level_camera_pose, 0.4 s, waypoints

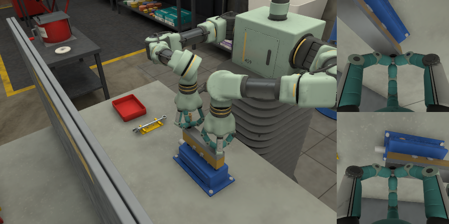R 30 613 724, 0 100 0, 22 0 -98, 8, tips 0 -12 132, 10 6 132, -10 6 132. L 114 612 598, 0 100 0, 91 0 42, 8, tips 0 12 132, 10 -6 133, -10 -7 133. Base. Camera 777, -4 60 80, 100 7 0
R508653431500600500522500402008t500500500i500500500m500500500 L528653400500600500591500542008t500500500i500500500m500500500 B500500500

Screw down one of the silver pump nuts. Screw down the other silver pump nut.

R507653431500600500522500402017t500495500i503502500m496502500 L529653400500600500591500542017t500505500i505498500m495498500
